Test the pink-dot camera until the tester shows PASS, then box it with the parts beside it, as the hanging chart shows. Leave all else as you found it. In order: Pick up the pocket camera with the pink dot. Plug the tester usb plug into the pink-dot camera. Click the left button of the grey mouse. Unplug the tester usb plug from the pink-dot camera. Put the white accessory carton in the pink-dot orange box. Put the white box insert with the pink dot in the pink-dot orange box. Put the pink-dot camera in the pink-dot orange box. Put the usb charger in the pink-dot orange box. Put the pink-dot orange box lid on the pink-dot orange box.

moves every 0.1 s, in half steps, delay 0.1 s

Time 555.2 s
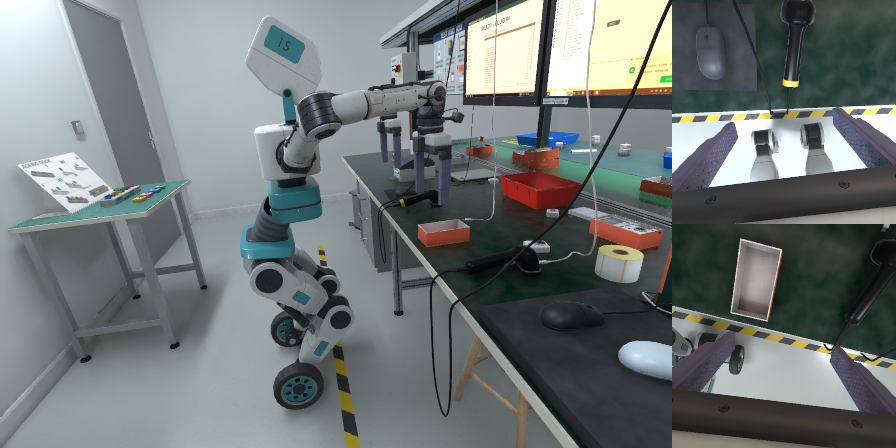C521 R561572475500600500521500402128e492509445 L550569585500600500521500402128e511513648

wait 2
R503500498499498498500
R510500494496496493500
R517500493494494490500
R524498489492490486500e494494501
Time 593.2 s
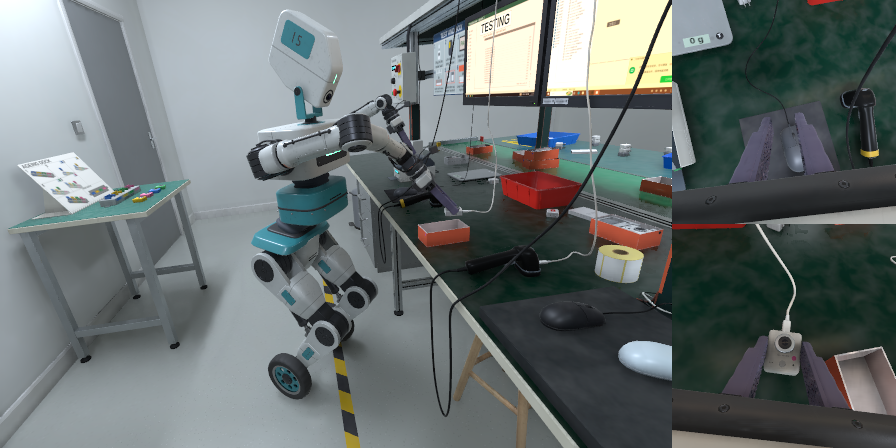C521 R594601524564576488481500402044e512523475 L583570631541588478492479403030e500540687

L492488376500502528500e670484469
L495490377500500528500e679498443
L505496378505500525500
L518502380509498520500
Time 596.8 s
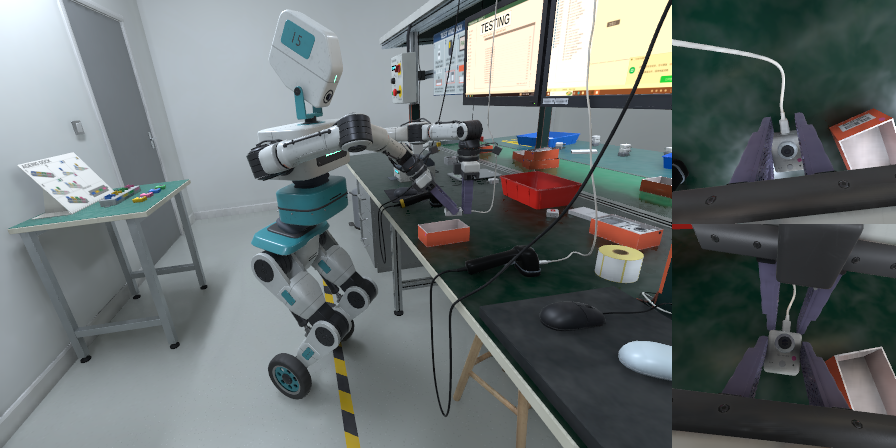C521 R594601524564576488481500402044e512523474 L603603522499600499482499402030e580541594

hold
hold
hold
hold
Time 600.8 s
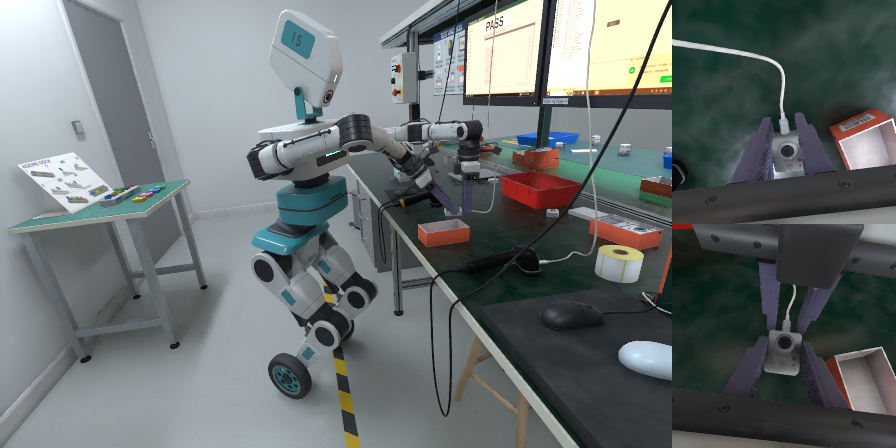C521 R594601524564576488481500402044e512523474 L603603522499600499482499402030e580541594

hold
hold
hold
hold
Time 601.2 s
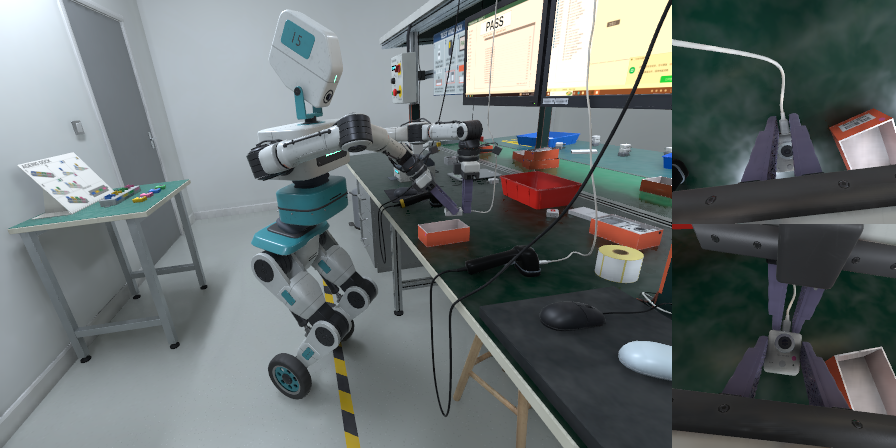C521 R594601524564576488481500402044e512523474 L603603522499600499482499402011e580541594

hold
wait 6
L511500499
L521500497
L530502497
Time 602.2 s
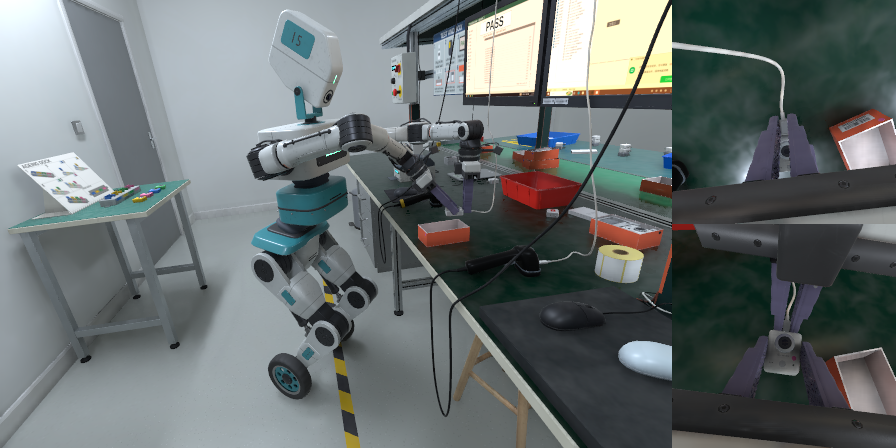C521 R595601524564576487481500402044e512523474 L604603522498600500482499402011e580541593

L537502496
L539502496
L525500495e498492485
L514500497e499492489
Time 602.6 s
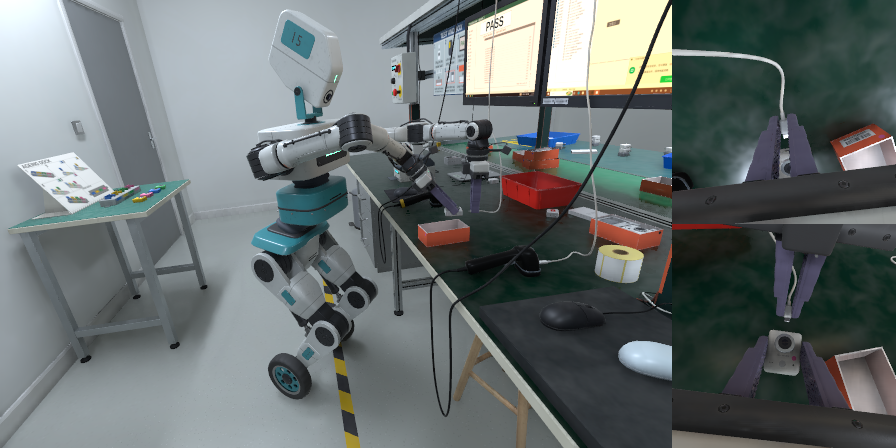C521 R594601524564576488481500402044e512523475 L610603521499600500482499402011e579541589

hold
L500500500
hold
R499498498
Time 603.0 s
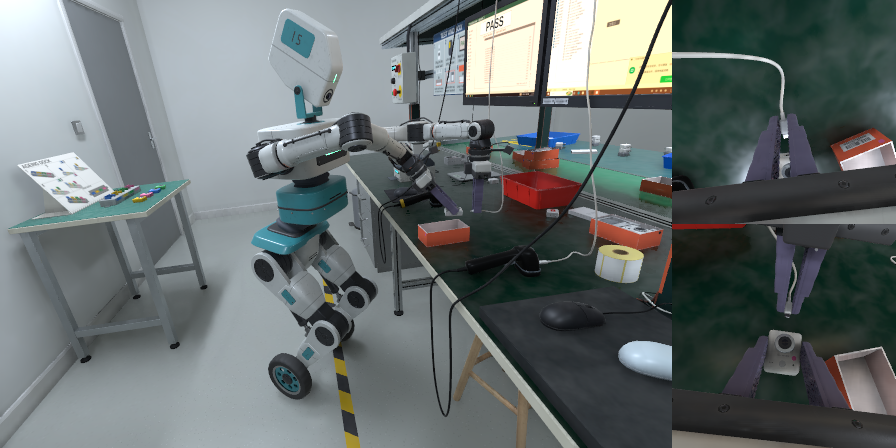C521 R594601524564576488481500402044e512523475 L611603521499600500482499402011e579540588

R491488484
R481476467 L499502503
R470462446 L495506516
R462450427 L490512531502502499500
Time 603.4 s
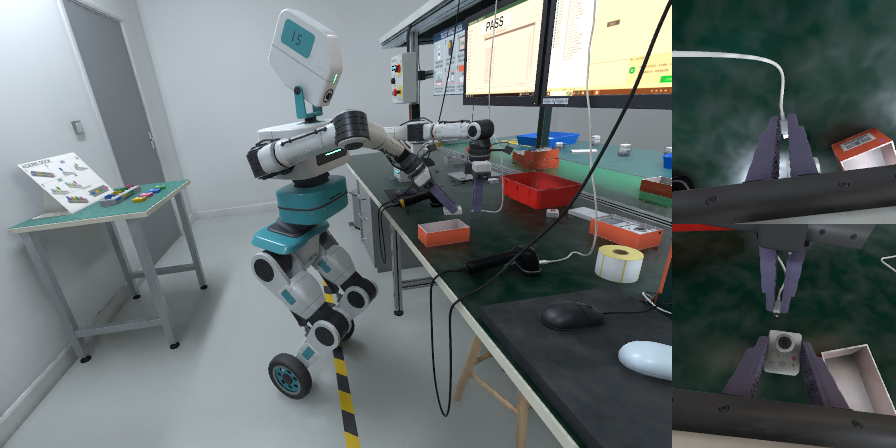C521 R591598519564576488481500402044e509521471 L611603521499600499482499402011e579540589

R453450412 L488522539
R448456403 L489532538500502500500
R445468398 L493534525
R443478399 L498530508
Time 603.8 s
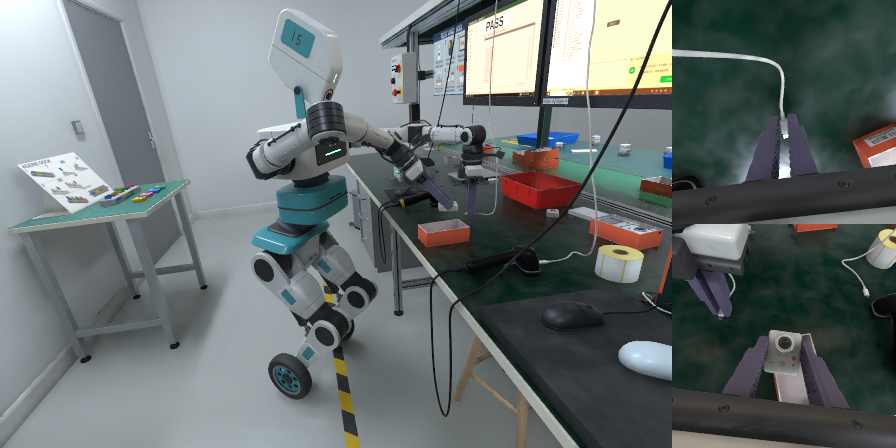C521 R581587499564576488481500402044e495514454 L609609529500600500480500402011e581543598

R447490406 L500526500
R458500421 L500518500
R471504445 L500510500
R481502467e468500488
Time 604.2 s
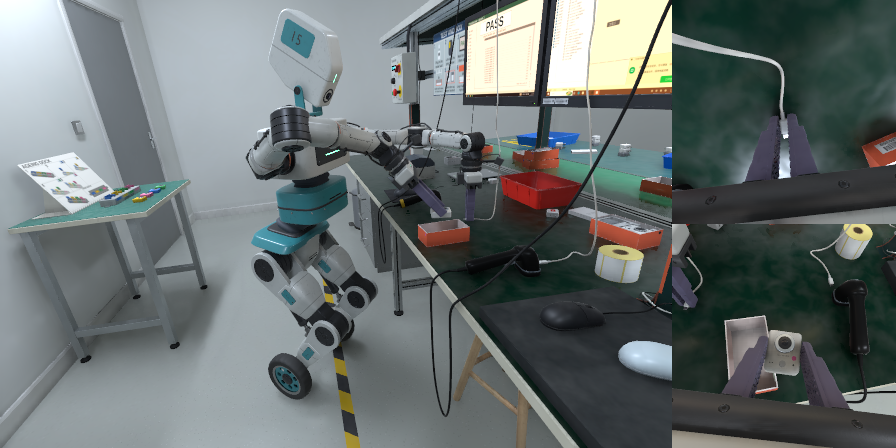C521 R570585480564576488481500402044e475514440 L609614530500600500480500402011e581546599

R491502484 Le501496497
hold
hold
hold
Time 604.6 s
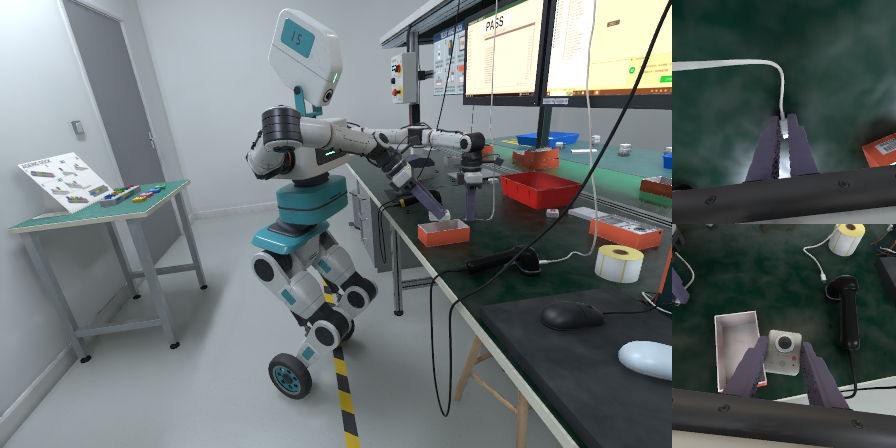C521 R569586477564576488481500402044e471513438 L609614529500600500480500402011e581546599

hold
hold
hold
hold
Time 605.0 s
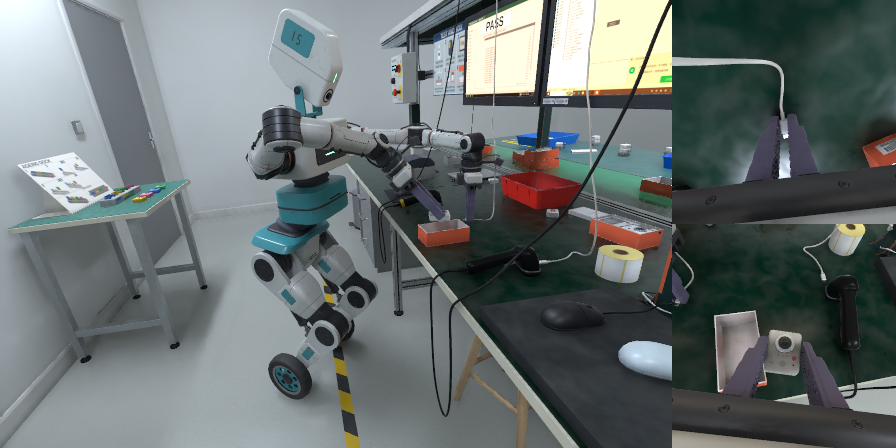C521 R569586477564576488481500402044e471514439 L609614529500600500480500402011e581546599

hold
hold
hold
hold
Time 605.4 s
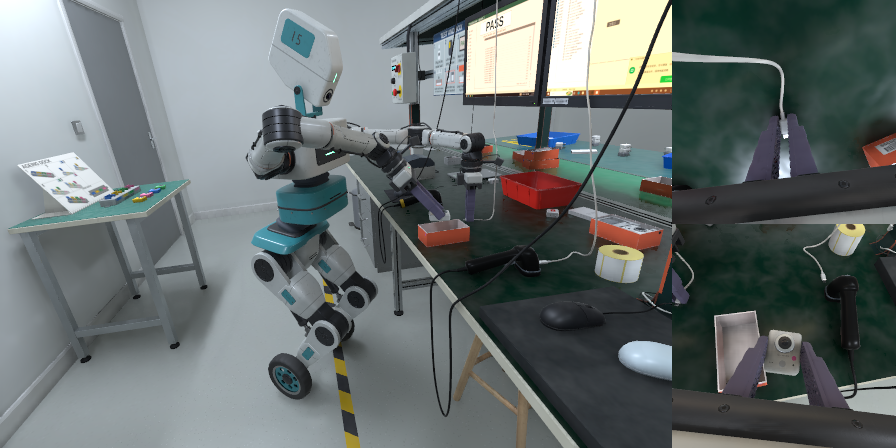C521 R569586477564576488481500402044e471514439 L609614529500600500480500402011e581546599

hold
hold
hold
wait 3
R500482500 L500500500500500500519
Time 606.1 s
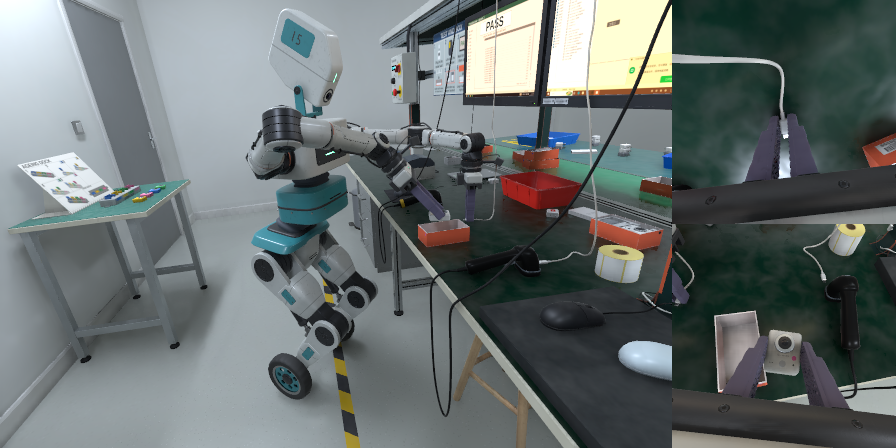C521 R569586477564576488481500402044e471514439 L609614529500600500480500402011e581546599

R500462500
R500438500
R500422500
R500422500
